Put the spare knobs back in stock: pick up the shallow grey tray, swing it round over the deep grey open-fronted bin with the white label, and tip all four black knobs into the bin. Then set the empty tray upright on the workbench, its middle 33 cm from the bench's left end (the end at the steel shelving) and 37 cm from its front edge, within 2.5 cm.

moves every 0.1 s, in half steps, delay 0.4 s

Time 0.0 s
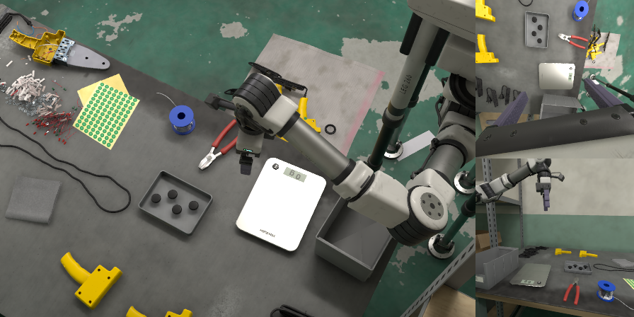C565 R499797398493599508518493598110e573775351

hold
R486510505499496501500
R464524514497490503460
R445538523497482506460
R437546529495474510460
R434550532492468512460
R432554533491466511460
R431558534491466511465
R432560533492466512500
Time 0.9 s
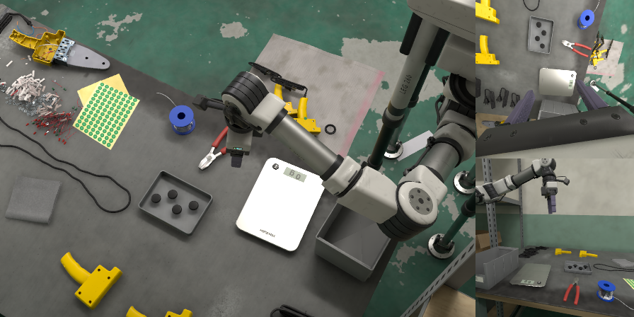C565 R490803402490599506509495599074e569776353

R432562533491464514500
R434564532491464514500
R435566533492466512500
R438568530492466512500
R440568529491466514500
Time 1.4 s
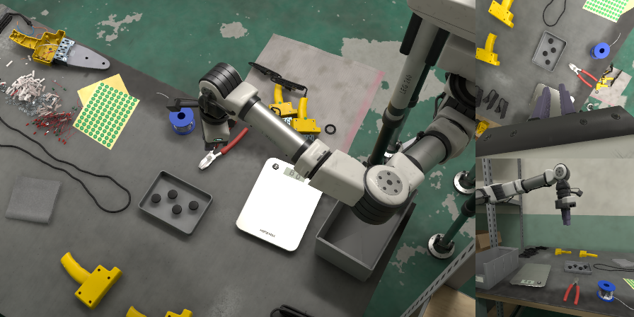C565 R473818410480598494478502598018e558777362

R442568526491466514500
R444568522492466512500
R448568518492464512500
R453566514491464514500
R457566510491466514500
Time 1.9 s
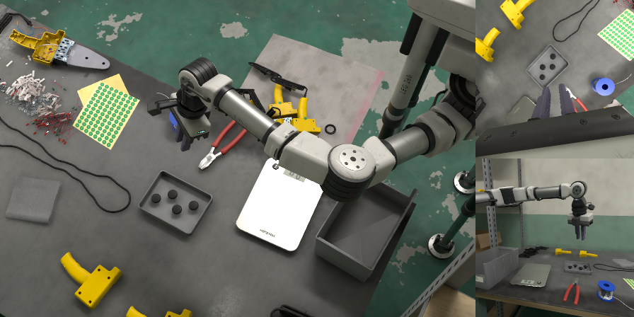C565 R456835418474594479449505586018e545782375

R462562506492466512500
R466560499492466512500
R472556493494472511500
R476552489496480507500
R483540488496490504500
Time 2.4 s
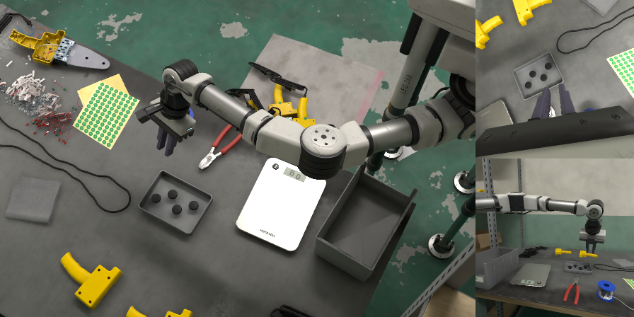C565 R443853422473589464424503565018e534791391

R489528491
R495514494
R499506499501500501500
R500502500
hold
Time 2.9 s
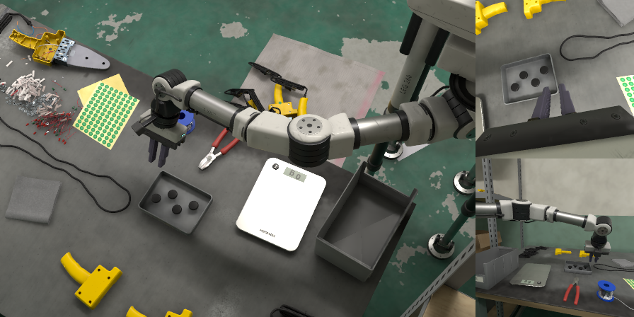C565 R437866420475586455413501549018e529801402

hold
R496514493
R491534484
R487550477500498500500
R484554474
R487548477
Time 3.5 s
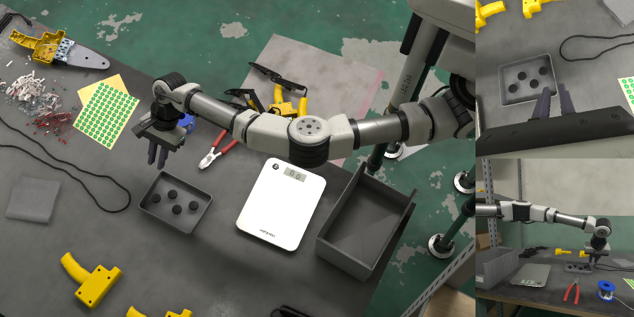C565 R436867419474586456413500549018e529802402

R489540480500500500500
R491528484
R493520490
R497510494
R499504499
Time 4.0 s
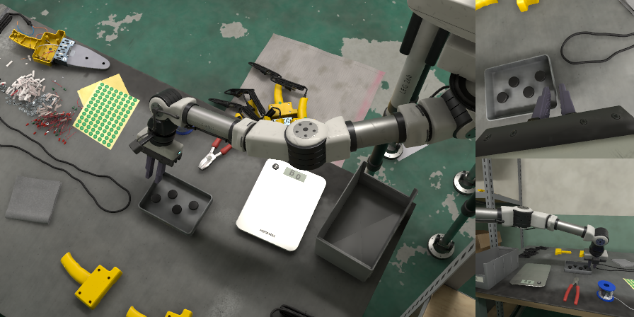C565 R433878414475586455413500548018e528809404

hold
R500500500500500500482
R500500500
hold
hold
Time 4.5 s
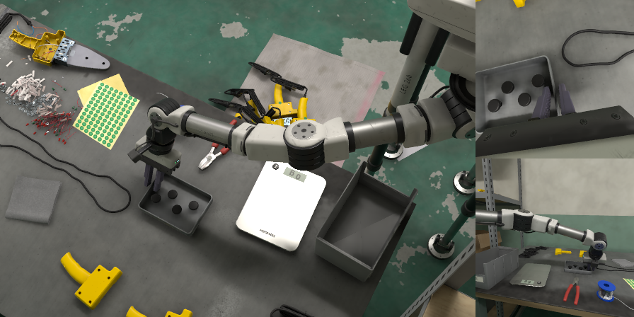C565 R432883411475586455412500548018e528813406

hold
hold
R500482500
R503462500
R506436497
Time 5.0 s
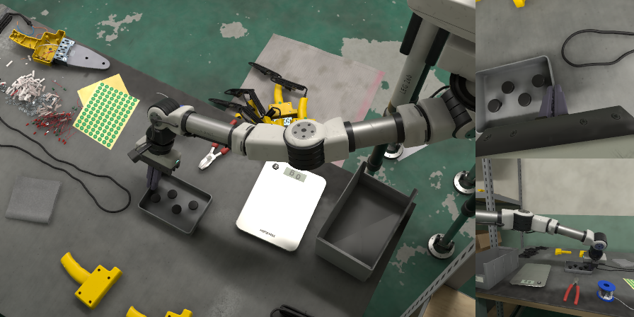C565 R432883411475586455413500548002e528813406

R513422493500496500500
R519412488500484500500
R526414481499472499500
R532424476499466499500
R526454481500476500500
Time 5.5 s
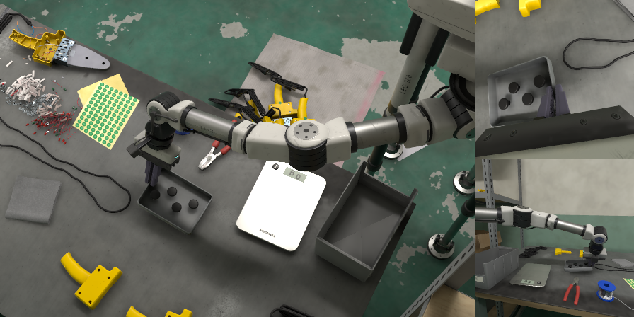C565 R432874411475586455412499548007e529808403

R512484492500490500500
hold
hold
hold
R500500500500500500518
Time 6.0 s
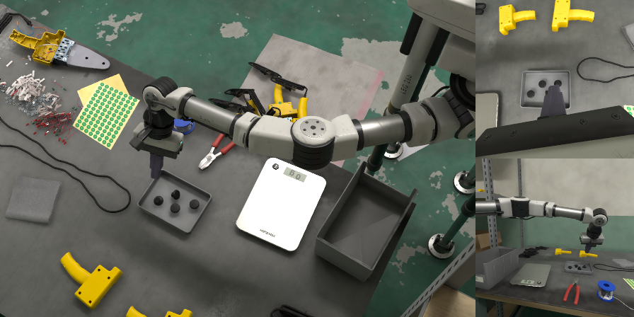C565 R439856407484586451404499529000e530797399

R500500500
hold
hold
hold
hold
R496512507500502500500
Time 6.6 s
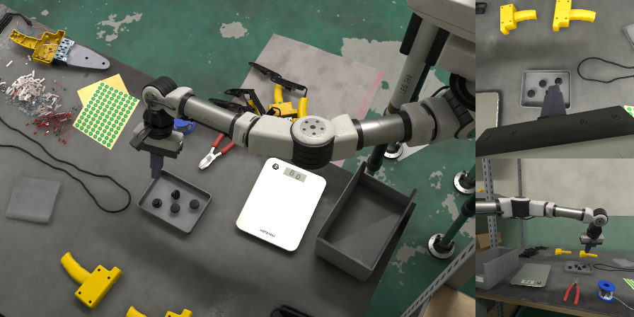C565 R439856407485586451404500529002e530797400

R489534521500504500500
R483556532500510500500
R478570535500522500500
R475572520500528500500
R477570505500524500500
R479562489500516500500
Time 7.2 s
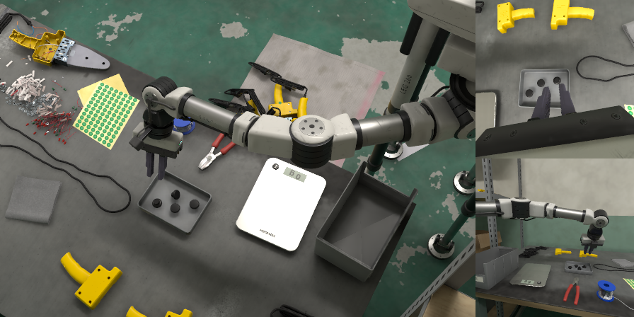C565 R438859409484586451405500530018e529799401

R484550482500508500500
R489536483
R492526488
R496514493
hold
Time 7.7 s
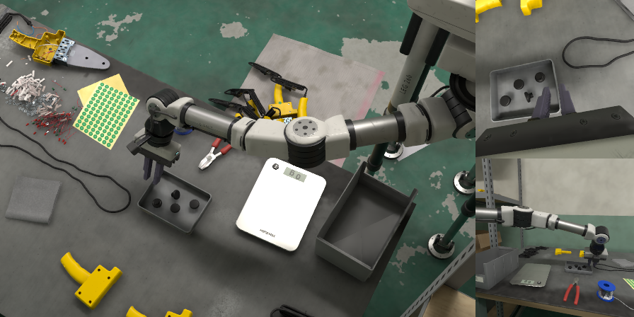C565 R432877412476586455412500547018e528809405

hold
hold
R500500500500500500482
hold
hold
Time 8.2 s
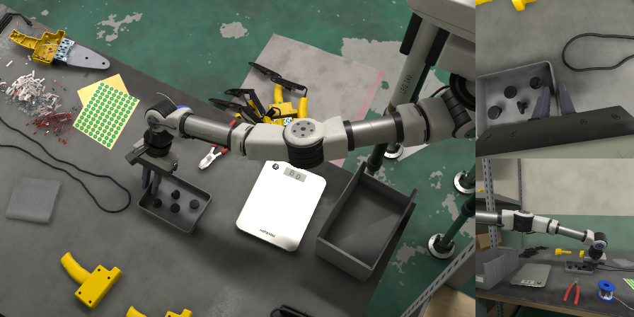C565 R430883409475586455412500548018e528813407

hold
hold
hold
hold
hold
R500482500
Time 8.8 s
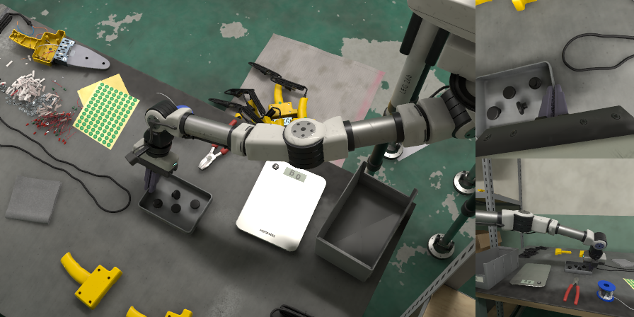C565 R430883409475586455413500548002e528813407

R501462499
R506436497
R513420496500496500500
R522412488500484500500
R529414481500474497500
R536424474499466499500
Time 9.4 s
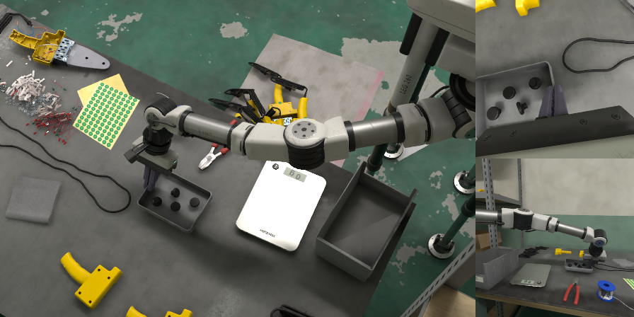C565 R431878409475586455413500548002e528811406

R542436472499464499500
R551446469500462500500
R561452468500464500500
R570460470499468499500
R575466474500474497500
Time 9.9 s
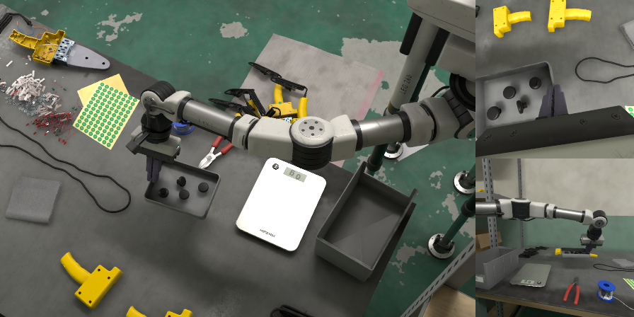C565 R438857405484586451405500530002e530799400

R563478485500484497500
R546488493
R524496497
hold
hold
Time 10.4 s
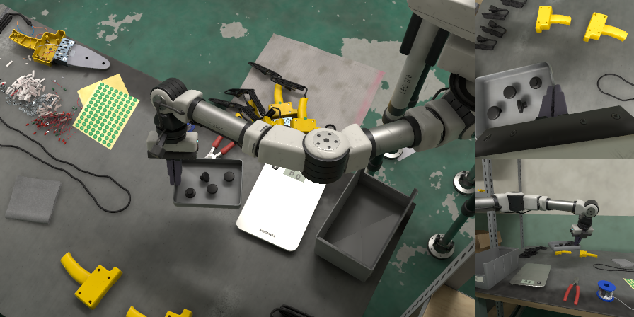C565 R455846398498586449400499503002e535790388

hold
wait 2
R524500491500488500500
R550498481500476500500
R576498470500468500500
R593498465500464497500e541464451
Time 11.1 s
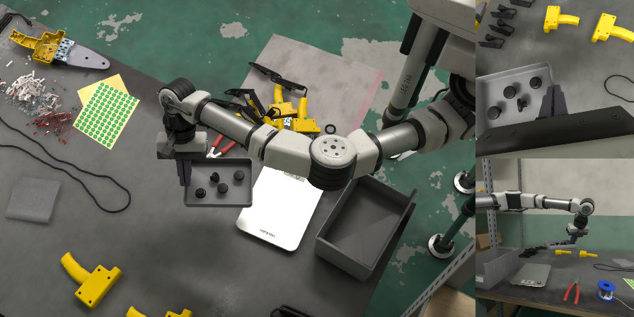C565 R459845397499586449400500502002e538788383

R606500464500462497500e553456445
R613496466501460499500
R614496467508462500500
R610492469514464503500
R603488473520466506500
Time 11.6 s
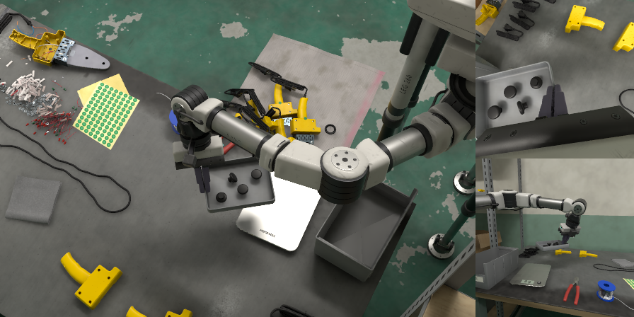C565 R473845392509586450402499481002e544784375

R597484475524468511500
R594484478524470514500
R594484478525470515500e624500434
R594486478523470516500e631508441
R591486478522470518500e638512451
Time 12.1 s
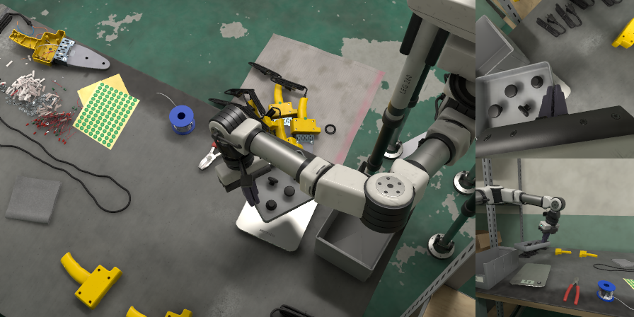C565 R502844384521590463413499450002e564777356

R583486480521472519500e638496470
R573484481521472519500e642468491
R560484482520476522500e636474502
R547484486522480526500e630504502
R532484490523488531500
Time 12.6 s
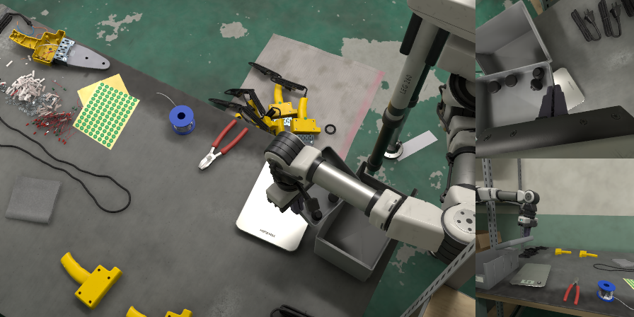C565 R526840378512598487430499429002e597777340

R517486492524494532500
R509492495523498533500
R509498495523498533500
R510502493523500533500
R510506493523500533500
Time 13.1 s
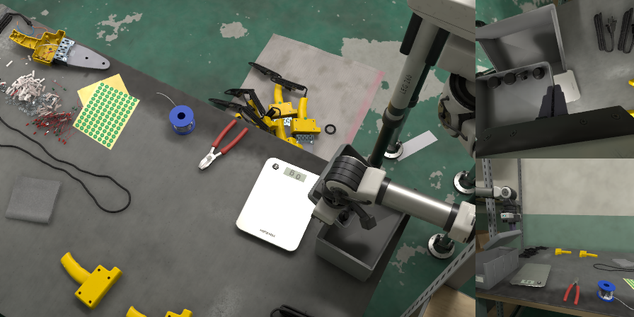C565 R541836374490599506445500417002e631777339

R510508493523500533500
R512510492523500533500e568612532
R513510493523500533500e562618540
R513512493523500533500e553616549
R514510492523500533500e547614557
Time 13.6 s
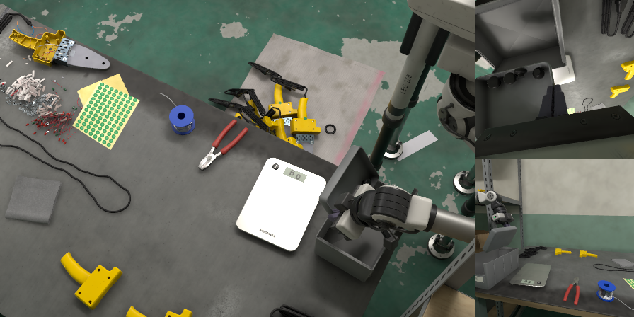C565 R544836372461588525446500416002e654798341

R515510489521500532500
R515506489521500532500
R516502491523500533500
R516498491523500533500
R515498489523500533500
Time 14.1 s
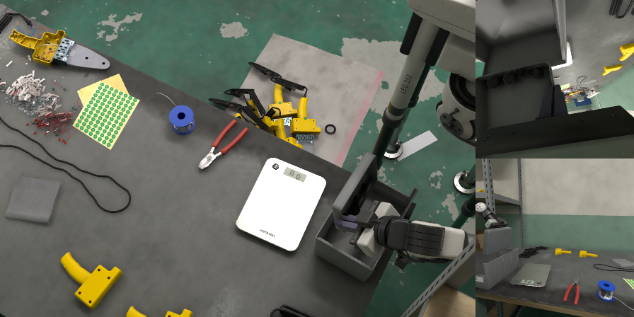C565 R547839370437565541446500416002e670828353

R513500491521500532500
R513500491520500530500e483580564
R513500493517500525500
R509502495514500517500
R506502497507500510500
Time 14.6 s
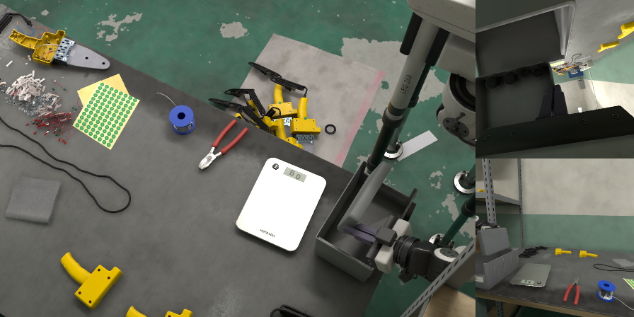C565 R551839367421534551446500416002e674853370

R501500499
hold
hold
R497490503495500491500
R491480505488500481500
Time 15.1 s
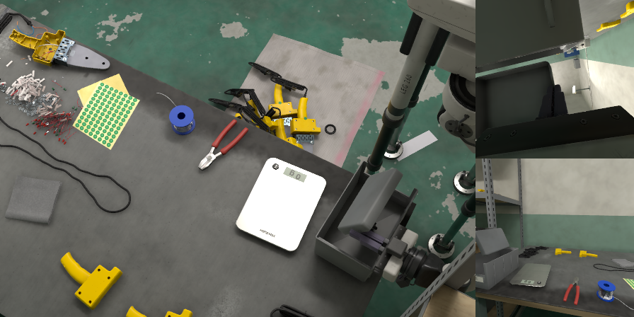C565 R554840365416510554446500416002e671868383

R488472508484500474500
R485468511481500471500
R485466511481500468500
R485468511480500467500
R486478508479500468500e488396432
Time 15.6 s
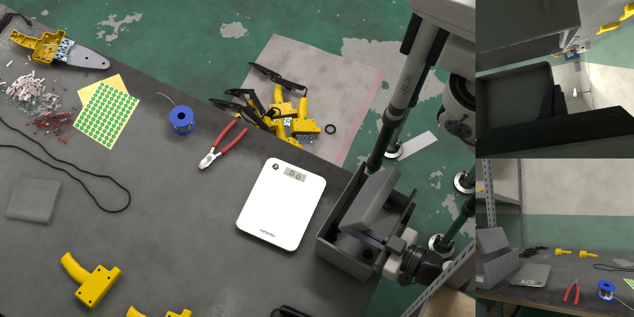C565 R553838366417518553446500416002e672863378

R486488508480500470500
R486496508480500470500
R485502511479500468500
R480508511479504468500
R474510508480508470500
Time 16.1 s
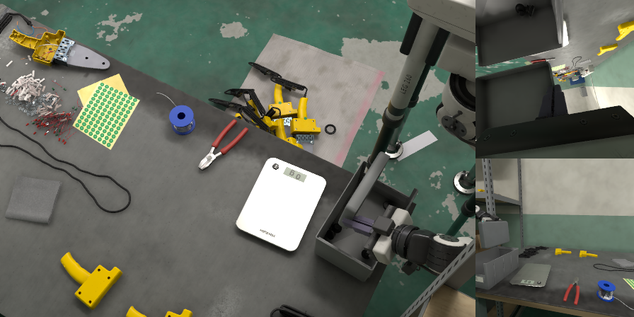C565 R549830368427550547446500416002e673835358

R467510506481512471500
R460510507480516472500
R453510508480520475500
R450510508481524477500e389444469
R449510507481526479500e386454477
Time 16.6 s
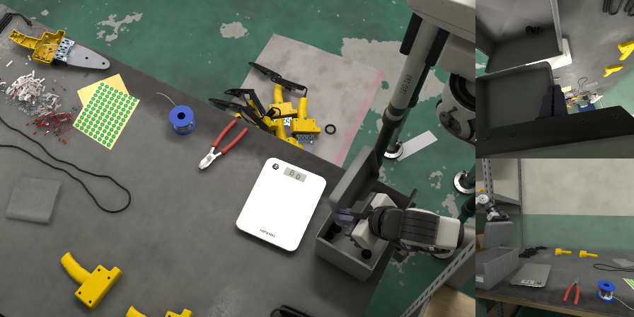C565 R544831371447577536443500418002e662809345

R446510507479526481500e386458486
R443510506478526482500
R440510503479526484500
R438510501478526485500
R438512501476526486500
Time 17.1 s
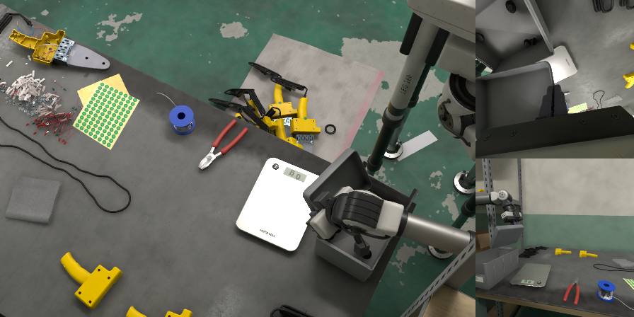C565 R532833373472592529428500430002e635791336

R441512501475526488500
R442512499475526488500
R445512499474528489500
R445512499475528491500
R446512498473526492500
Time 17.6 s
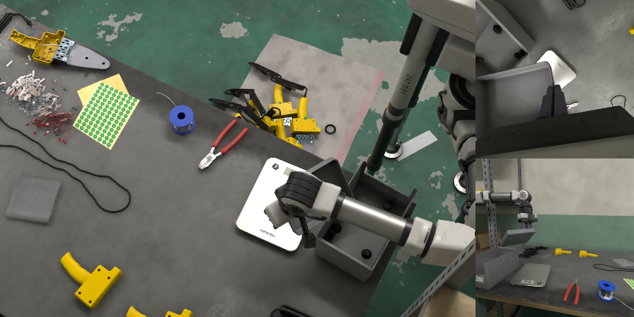C565 R516836374492599514414500450002e606782337

R448512497472526493500
R451514497473526495500
R452514495473526495500
R452512493473528498500
R452512493472528499500
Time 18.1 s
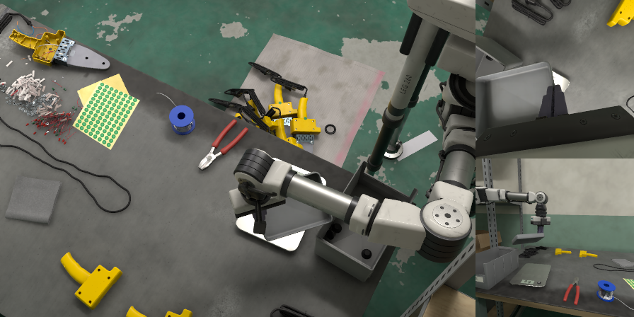C565 R501840373503600491404500472002e583777345

R455512493473526500500
R454514491473528500500
R451516488477530502500
R451518488481534504500
R454530488491536503500
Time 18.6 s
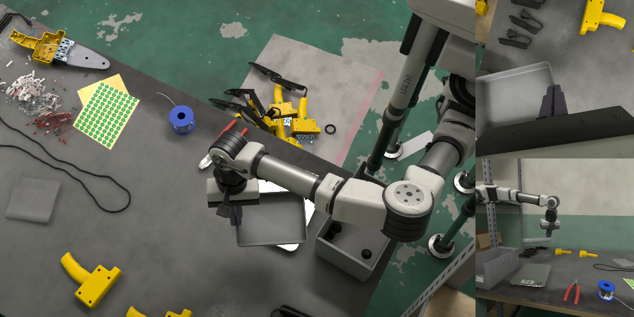C565 R488843372501594466400500497002e568776354

R458544490499538501500
R464568490500536500500
R471586492501532501500
R480594494501524501500
R489588494501514501500
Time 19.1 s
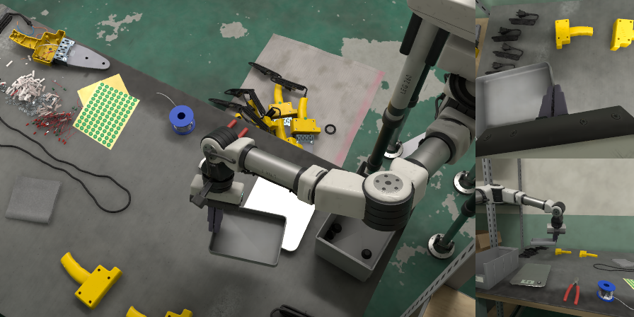C565 R475848369487586451403500526002e561778358

R496578498500506500500
R500566500
R501552501
R501540501
R501528501
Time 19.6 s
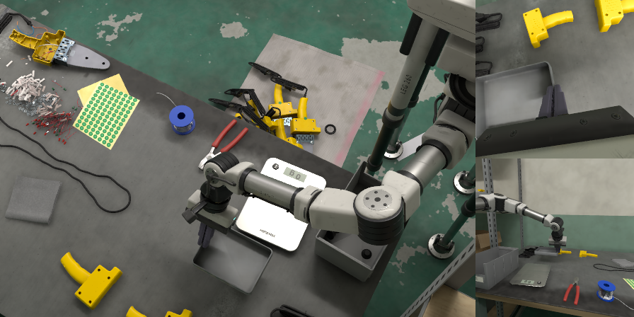C565 R468869367475586455413500549002e559790356

R500518500
R500510500
hold
hold
R500502500501500499524
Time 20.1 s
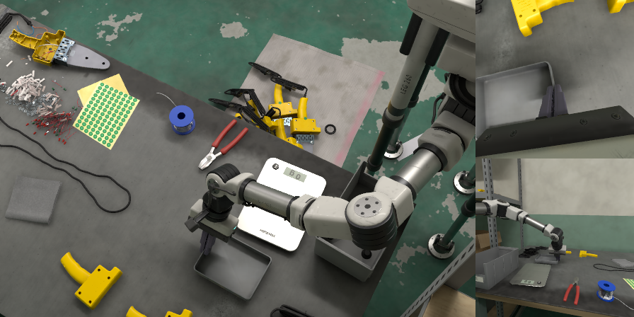C565 R468882367475586456413500549002e557797356

hold
hold
hold
hold
hold
R501496501
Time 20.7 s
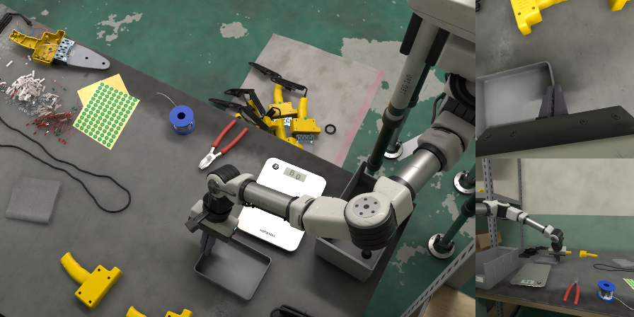C565 R468883367475586455413500549007e557798356

R505476509
R511454517500500500540
R516432526500500500540
R517422530500500500540
R519420532500500500540
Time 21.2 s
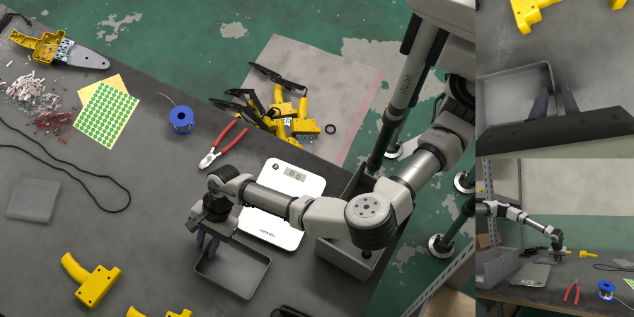C565 R468883367475586456413500549026e557798356

R516426529500500500540
R512442522500500500527
R509460516
R505478509
R501492504
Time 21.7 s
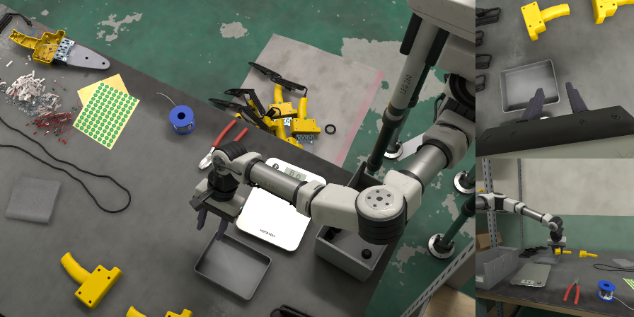C565 R472864374474586456413499549050e560788356

hold
hold
hold
hold
hold
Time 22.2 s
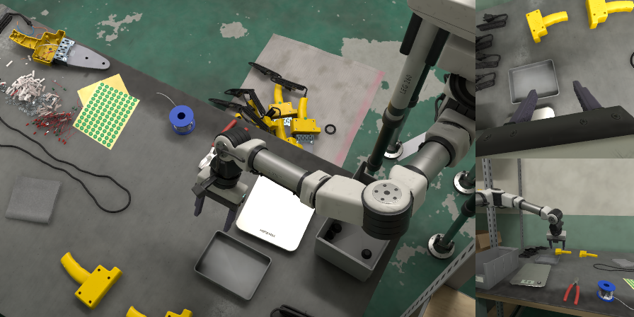C565 R474857377474586456413500549070e562782356

hold
hold
hold
hold
hold
